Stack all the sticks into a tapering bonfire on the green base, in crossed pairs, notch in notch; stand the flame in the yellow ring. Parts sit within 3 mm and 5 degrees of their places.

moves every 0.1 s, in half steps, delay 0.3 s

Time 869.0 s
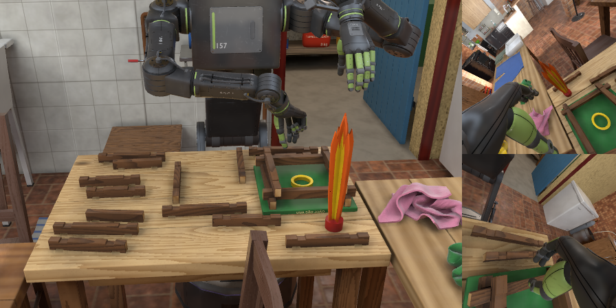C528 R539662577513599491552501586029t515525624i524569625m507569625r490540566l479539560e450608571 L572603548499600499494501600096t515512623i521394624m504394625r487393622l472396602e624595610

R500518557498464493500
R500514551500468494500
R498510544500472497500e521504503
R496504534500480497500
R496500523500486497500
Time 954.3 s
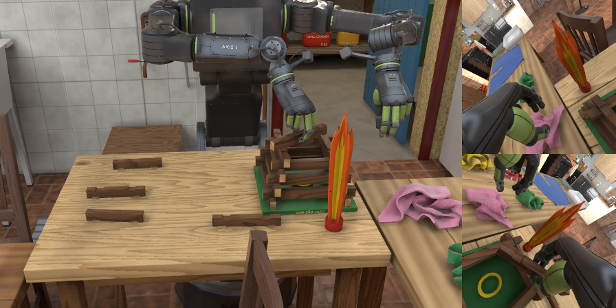C528 R542637534499600500549501413013t515532624i524561625m506560625r490543556l478542551e454586567 L593629529499600500493500600031t515476624i524431625m506430625r490460566l478460559e629590620

R508510500499532501500
R504512501499530501500
R500510503499524499500
R499506501499516499500
hold
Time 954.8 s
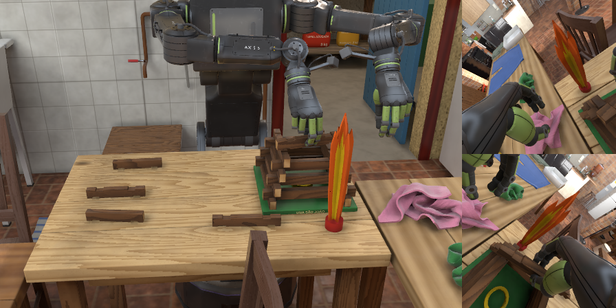C528 R547639533499600500517500401013t515532624i524560625m506560625r490543556l478542551e466587569 L593629529499600500493500600031t515476624i524431625m506430625r490460566l478460559e629590620

R497500503
hold
hold
hold
hold
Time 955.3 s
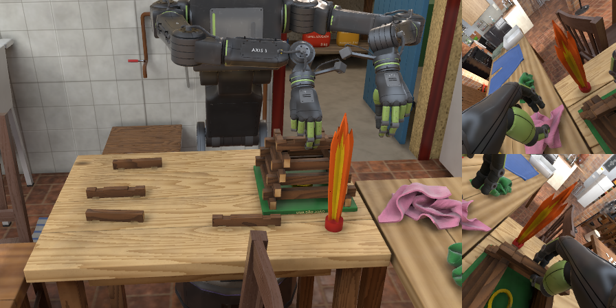C528 R548641533500600499504499400013t515532624i524561625m506560625r490543556l478542551e470588570 L593629529499600500493500600031t515476624i524431625m506430625r490460566l478460559e629590620

R496496502
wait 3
R497500503501500501500t502515495m500492496
R497504503502498504500
R499508501500498506500
R499512501
R497512503
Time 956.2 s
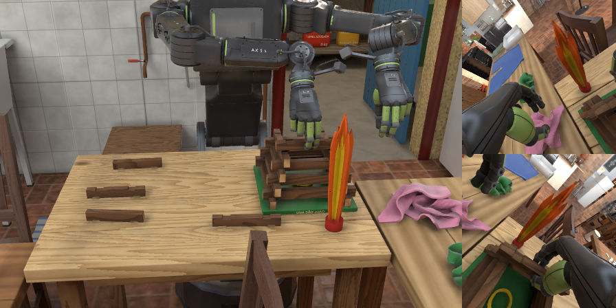C528 R547641533499600500504500400013t515532624i524561625m506560625r490543556l478542551e470588570 L593629529499600500493500600031t515476624i524431625m506430625r490460566l478460559e629590620

R497510503
R496506502
hold
hold
R497500503t501511497i499495499m499494498
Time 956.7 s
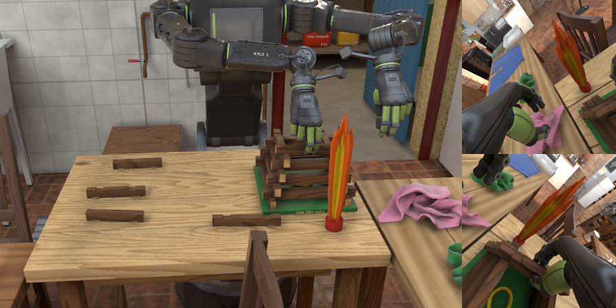C528 R547645533497600500505500400013t515532624i524561625m507560625r490543556l478542551e471590571 L593629529499600500493500600031t515476624i524431625m506430625r490460566l478460559e629590620

Rt500504499i499498499m500498499e503514503
Rt500499500i500501500m500501500
Rt500497500i500503500m500503500
R499498501t500495500i500505500m500505500e503510503
R499492501t500495500i500506500m500507500r500498503l500498504
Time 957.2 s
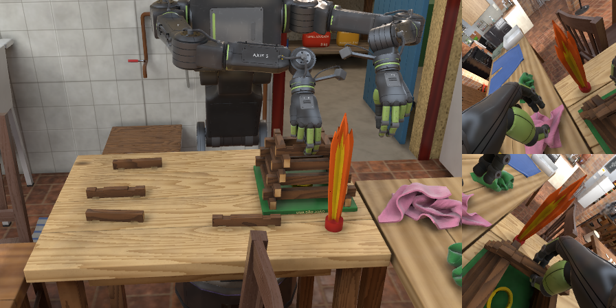C528 R547645533497600500505500400014t515532624i524561625m506561625r490543556l478542551e471591571 L593629529499600500493500600031t515476624i524431625m506430625r490460566l478460559e629589620

R497474503m500505500r500499503l500499503
R492456503t500499500r500498507l501498506
R463456505r500499503
R431464508r500497504l500500503
R406474499r500499503l500500502e413490484
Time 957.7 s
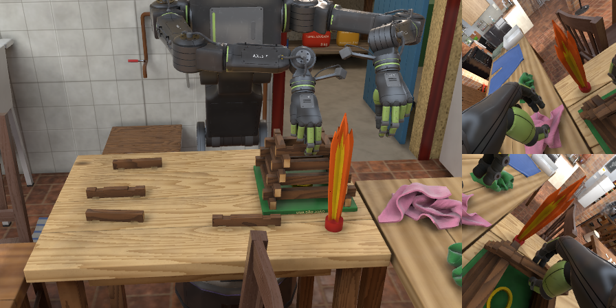C528 R547644533497600500505500400026t515526624i524567625m506568625r490542558l478540553e471592571 L593629529499600500493500600031t515476624i524431625m506430625r490460566l478460559e629589620

R397484489r500499503e406490488
R397494475500502500500e405496495
R403502464501504499500r500500502l501500501e419502500
R415510451
R422526441500504500500r500501501
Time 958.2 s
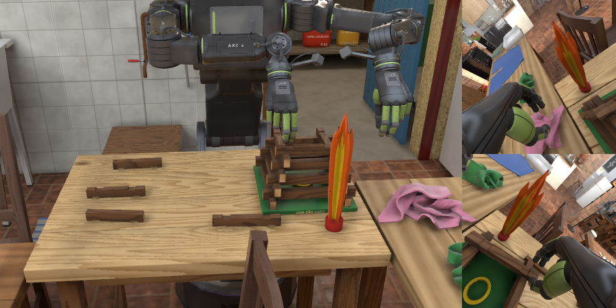C528 R529635533497600499505499400027t515526624i524568625m506568625r490540564l478539558e452588567 L592628529499600500493500600031t515476624i524431625m506430625r490460566l478460559e629589620

R440542433499504499500l500500501
R461560433500504497500
R481576440500504500500
R496584453500504500500e528538501
R503582470499504499500e530538503
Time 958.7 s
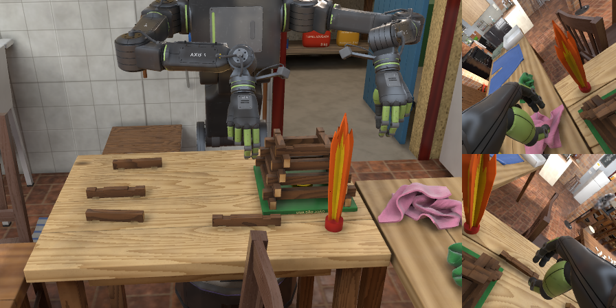C528 R507641518498600500502500400027t515526624i524568625m506568625r490540566l479539559e434592568 L593629529499600500493500600031t515476624i524431625m506430625r490460566l478460559e629589620

R503574484e526538504
R503556494
R503540500
R501520501
hold
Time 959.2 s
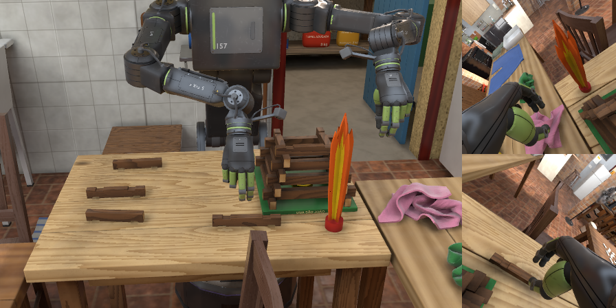C528 R505663506499600501498501400027t515526624i524568625m506568625r490540566l479539560e440602569 L593629529499600500493500600031t515476624i524431625m506430625r490460566l478460559e629589620

R497498503
hold
R497500503
R499516501
R500534500499502499500
R499540501
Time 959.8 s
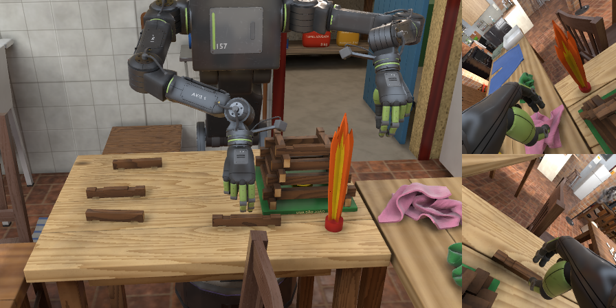C528 R506669506499600500498500400027t515526624i524568625m506568625r490540566l479539560e441605570 L593629529499600500493500600031t515476624i524431625m506430625r490460566l478460559e629589620

R499536501t500505500i500494500m500494500
R497524500t500501500i499499500m500499500
R499514504t500507499i499497499m500497499r500500499l500500499
R497504503t500503500i500495500m500495500r500499500l500499500
Ri500496500m500495500r500499500
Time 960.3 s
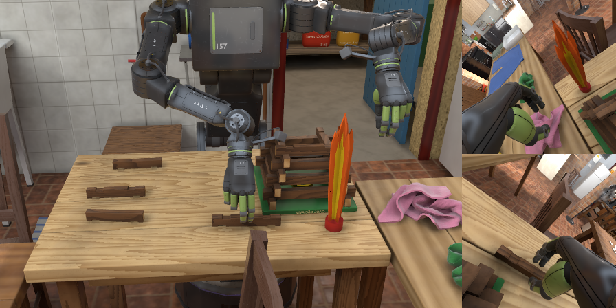C528 R506677506499600500498500400025t515527624i524567625m506567625r490540566l479539560e443610571 L593629529499600500493500600031t515476624i524431625m506430625r490460566l478460559e629589620

Rt500502501r500500501
Rt500502500m500500499r500501500
Rt501509497i499497499m500497498r500501498l501501498
R499496501t502515495i499494498m500494497r500500497
R499480501t502515495i499493498m499493498r500500497l501501497
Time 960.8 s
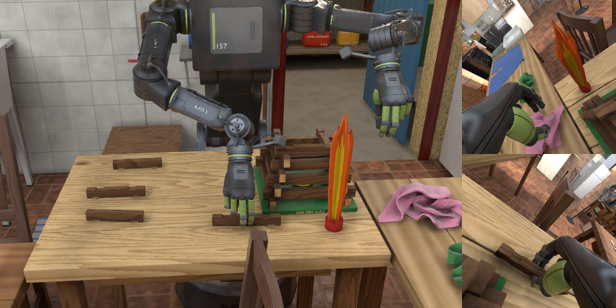C528 R506679506499600499498499400016t515531625i524562625m506562625r490540566l478539560e443611571 L593629529499600500493500600031t515476624i524431625m506430625r490460566l478460559e629589620

R499460501t501514495i499492497m499492497r500500497l501500497e495476493
R499434504t501514495r500500497e491462489
R502414507r500500497l500500498e488456489
R506402514500498500500i499492498r500500497l500500498e487454491
R514398523e495452490
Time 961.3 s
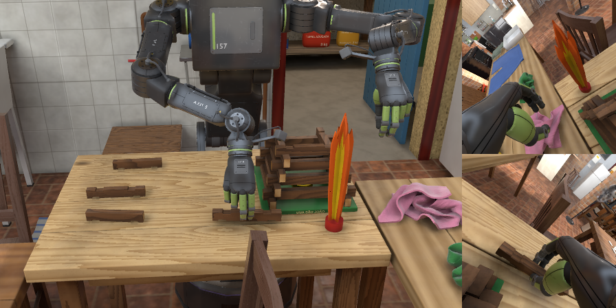C528 R506674506499600499498499400013t515533624i523562625m506561625r490540562l479539556e443609571 L593629529499600500493500600031t515476624i524431625m506430625r490460566l478460559e629589620

R520402534r500501497l500501498e498454493
R528408544501498499500e507454493
R537416555
R542424564501498501500r499501498l500501498
R546436571501498501500
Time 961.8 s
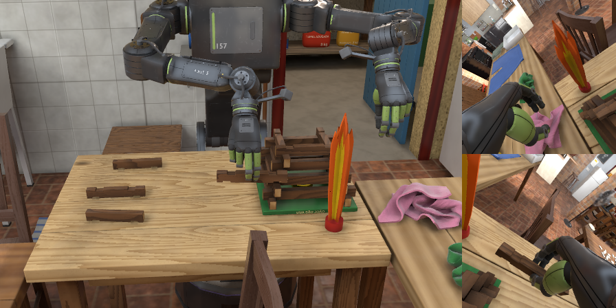C528 R510648512500600499499499400013t515533623i523561625m506561625r490541558l479540553e439596568 L593629529499600500493500600031t515476624i524431625m506430625r490460566l478460559e629589620

R551446575500496500500
R554458581r500502499
R556468585500498500500
R557478586500498500500e561484504
R558490585500498500500e564472506
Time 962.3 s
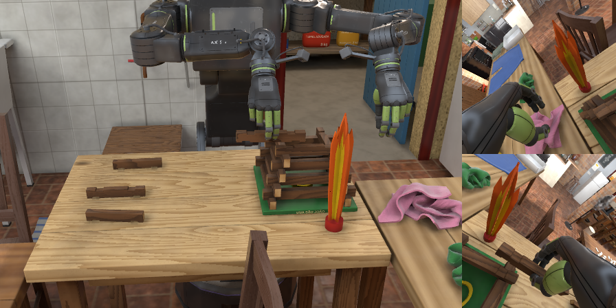C528 R523630530500600499501499400013t515533623i523561625m506561625r490542556l478541551e445587567 L593629529499600500493500600031t515476624i524431625m506430625r490460566l478460559e629589620

R558506585e564474509
R553520582503498500500e567494512
R542536567
R528548547500498500500
R516546525
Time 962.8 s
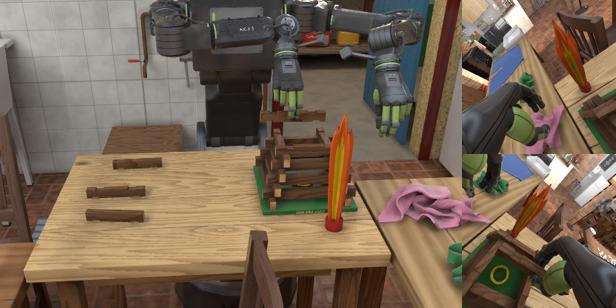C528 R540628553500600499502499400013t515533623i523561625m506561625r490543556l478541551e461581568 L593629529499600500493500600031t515476624i524431625m506430625r490460566l478460559e629589620

R506536511e510532504
R499518504e506526503
R497504503e501512501
Rt500515495e504500501
hold
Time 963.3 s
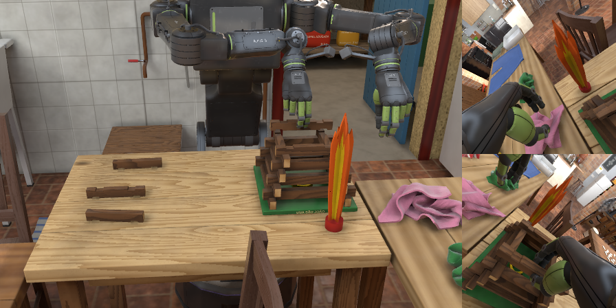C528 R546640561500600499504499400013t515533623i523561625m506561625r490543556l478541551e470588570 L593629529499600500493500600031t515476624i524431625m506430625r490460566l478460559e629589620

hold
Rt502515495
R497504503501498499500
R497510503501496499500
R496514502
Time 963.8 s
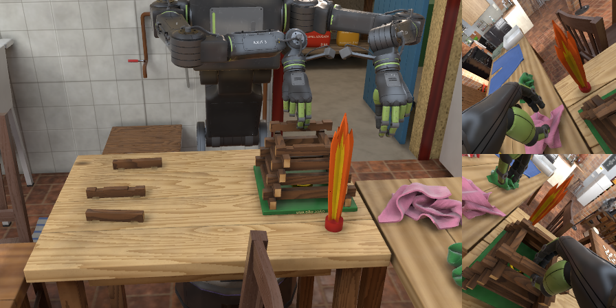C528 R546640561500600499504499400013t515533623i523561625m506561625r490543556l478541551e470589570 L593629529499600500493500600031t515476624i524431625m506430625r490460566l478460559e629589620

R496514502
R499510501
R500508503
R500504503
hold
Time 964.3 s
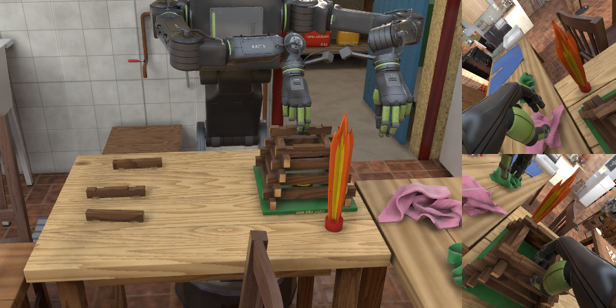C528 R546643561500600500505500400013t515533623i523561625m506561625r490543556l478541551e469591570 L593629529499600500493500600031t515476624i524431625m506430625r490460566l478460559e629589620

hold
R499500501t501507498i500496499m500496499
R499502501t499500500i500499500m500499500
Rt500498500i500502500m500502500
R497500503t500497500i500505500m500505500
R497498503t500497500
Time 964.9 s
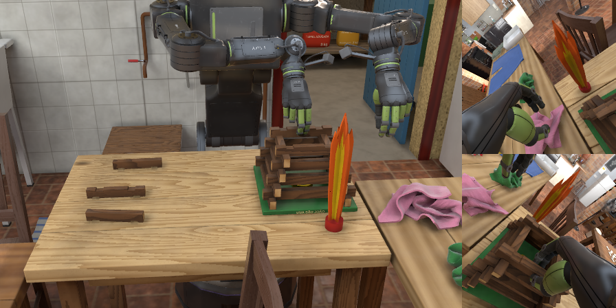C528 R546644561500600500505500400014t515532624i524561625m506561625r490543556l478541551e469592570 L593629529499600500493500600031t515476624i524431625m506430625r490460566l478460559e629589620

R496492502
R496474502t500498500i500502500m500502500r500498504l500500503
R496456504t500498500i500502500l500499503
R496446523r500498507l501498506
R491452546499498501500m500501500r500500504l500499504e510462501
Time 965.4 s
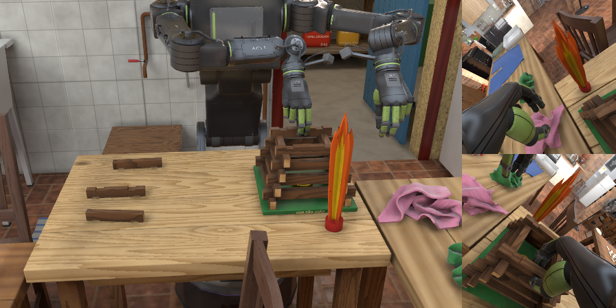C528 R546644561500600500505500400023t514528624i524566625m506566625r490543556l478541551e469592570 L593629529499600500493500600031t515476624i524431625m506430625r490460566l478460559e629589620

R488484570499496501500t501499500r500500502l500500503e511474502
R485522586r500500502l500500502e519510506
R486552581501498501500r500500502e520536507
R490570569
R491584551r500500502l501500501e515578513
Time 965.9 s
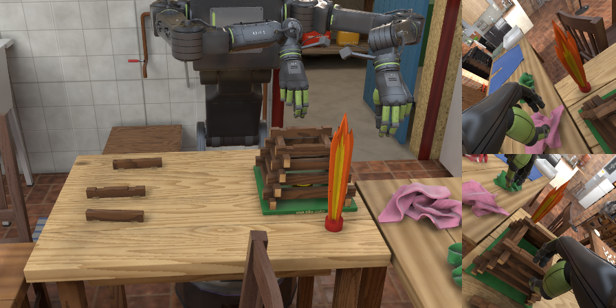C528 R544636573500600499507499400026t515527624i524568625m506568625r490541562l478540557e471585570 L593629529499600500493500600031t515476624i524431625m506430625r490460566l478460559e629589620

R494588537e504606520
R496582523501500499500e494606524
R496570513r500499501e490590526
R497556506e489572525
R499538504l500499501e493550520
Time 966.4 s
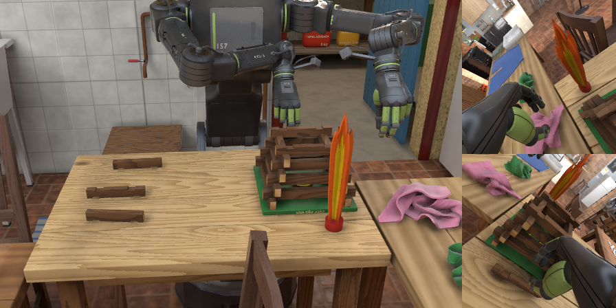C528 R542657587499600500508500400026t515526624i524568625m506568625r490541565l479540559e475603574 L593629529499600500493500600031t515476624i524431625m506430625r490460566l478460559e629589620

R499520501e496526513
hold
hold
R497498503
R497500503
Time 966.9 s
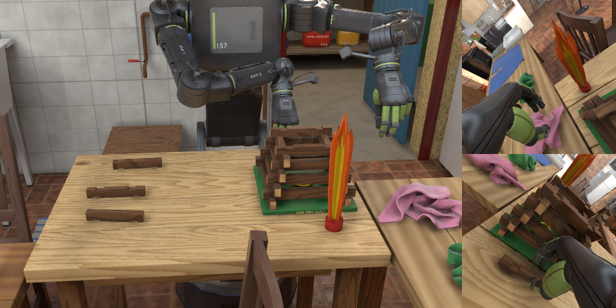C528 R542669588499600500508500400026t515526624i524568625m506568625r490540566l479539560e472620579 L593629529499600500493500600031t515476624i524431625m506430625r490460566l478460559e629589620

R499518501497500500500e498520509
R497536500e494540519
R497540500e490546523
R499534501t500504500i500495500m500495500e490540523
R499524501t500509500m500491500e493532520
R499516501t500508501i500495500m500496501e495522514
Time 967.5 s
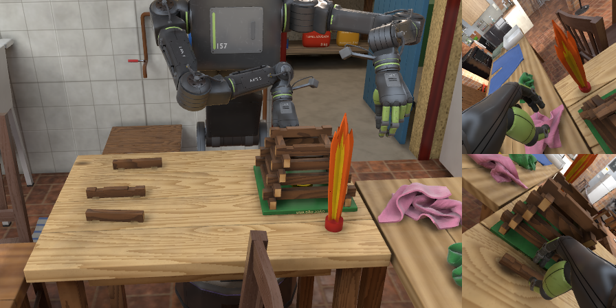C528 R542673588499600499508499400026t515526624i524568625m506568625r490540566l479539560e471624582 L593629529499600500493500600031t515476624i524431625m506430625r490460566l478460559e629589620

Rt500503500i500495500m500496500e498510509
Rt500499500i500497500m500499500
Rt500505498i499497499m500496498r500500499l500501499
Rt501513496i499496498m500494497r500500497l501500497
Rt502518494i499494498m500492497
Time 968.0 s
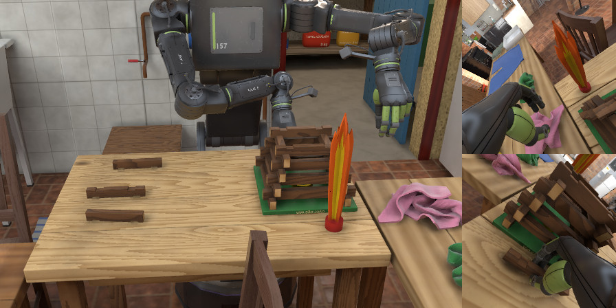C528 R542679588499600499508499400016t515532625i524563626m506563626r490540566l479539560e469632586 L593629529499600500493500600031t515476624i524431625m506430625r490460566l478460559e629589620

R497496503i499494498r500500497l501500497
R497480503i499493498r500500497l501500497e502506504
R499460501t501515495m499491496r500500497e500512508
R499434501500494500500r500500497l500500498e503504503
R499410499500488500500r500500497l500500498e508478485
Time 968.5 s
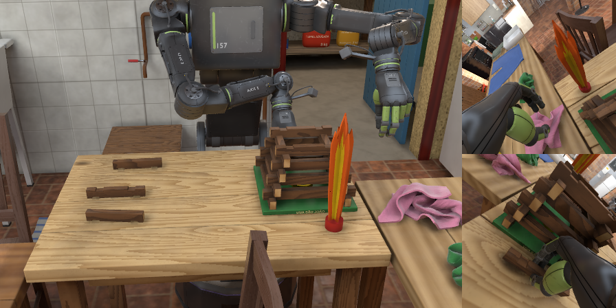C528 R542679588499600499508499400013t516533624i524562625m507561625r490540563l479539557e469632586 L593629529499600500493500600031t515476624i524431625m506430625r490460566l478460559e629589620

R498396496500482500500e509446465
R501394496500476500500r500501497l500501498e509414449
R502398491500470500500e501392442
R502406489500466500500e490380445
R504420487500462500500e478386456
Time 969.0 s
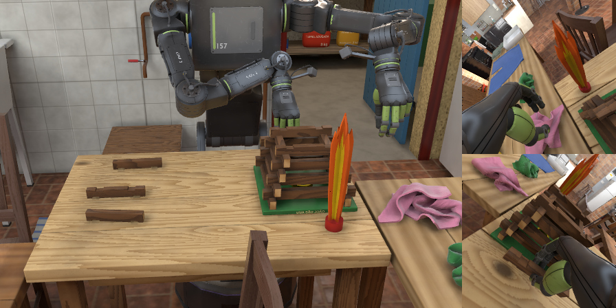C528 R542660588499600499516499401013t515533624i524562625m506561625r491540559l479539553e469628583 L593628529499600500493500600031t515476624i524431625m506430625r490460566l478460559e629589620

R505434486500462500500r499501499l500501499e470400468
R506448484500462500500e465412476
R506456481500462500500e464416484
R507464480500462500500r500502499l500501499e464434489
R509468478501462499500e468462493
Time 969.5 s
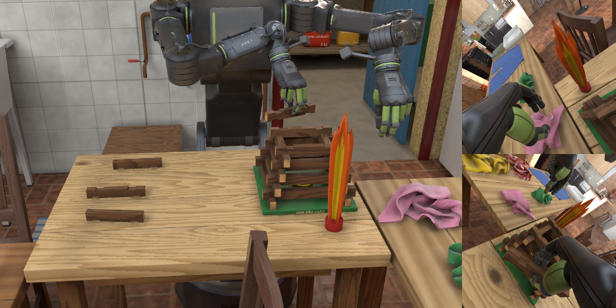C528 R544637584499600499546499411013t516533624i524562625m506561625r490541557l479540552e465599570 L593629529499600500493500600031t515476624i524431625m506430625r490460566l478460559e629589620

R509474475501464499500
R509480475500464500500
R510484474500462500500
R511486472500462497500
R513492471500462497500
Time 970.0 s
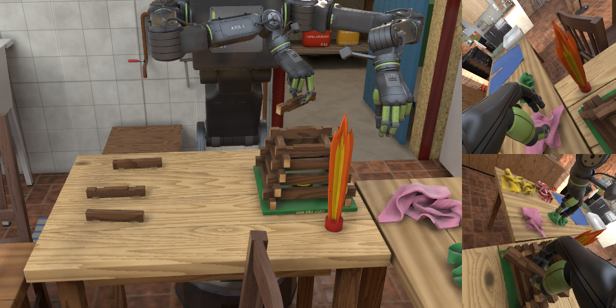C528 R547628578499600499575500433013t516533624i524562625m506561625r490543556l478542550e456584567 L593629529499600500493500600031t515476624i524431625m506430625r490460566l478460559e629589620

R514494469500462500500
R515498465500462500500
R515504462499462499500
R517510457499462499500
R521514452499464499500
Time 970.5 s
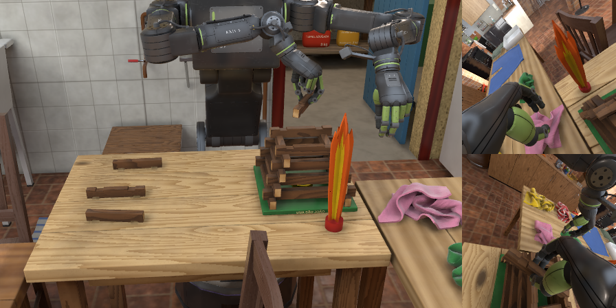C528 R550625570499600500593500464013t515533624i524562625m506561625r490543556l478542550e453585567 L593629529499600500493500600031t515476624i524431625m506430625r490460566l478460559e629589620

R523524448500468500500e539508505
R521532449500474500500e544494505
R515530462499484499500e534492504
R509526478
R501514493
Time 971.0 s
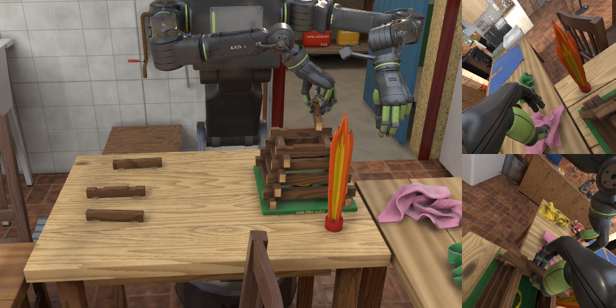C528 R556630557499600501600501497013t515533624i524562625m506561625r490543556l478542550e459589568 L593629529499600500493500600031t515476624i524431625m506430625r490460566l478460559e629589620

R497504500497500500500
hold
hold
R497498503
R496502502499496499500t500515496
